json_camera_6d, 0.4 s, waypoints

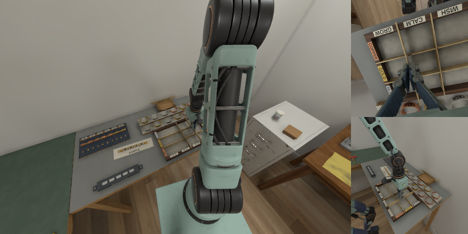R 118 70 772, 6 64 77, -90 37 -24, 2. Camera 683, 0 -66 -75
{"arm": {"position": [0.118, 0.070, 0.772], "rotation": [0.442, 0.673, -0.593, -0.895, 0.372, -0.244], "gripper": 0.002}}

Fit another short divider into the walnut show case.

{"arm": {"position": [0.119, 0.078, 0.780], "rotation": [0.434, 0.676, -0.596, -0.899, 0.367, -0.239], "gripper": 0.000}}
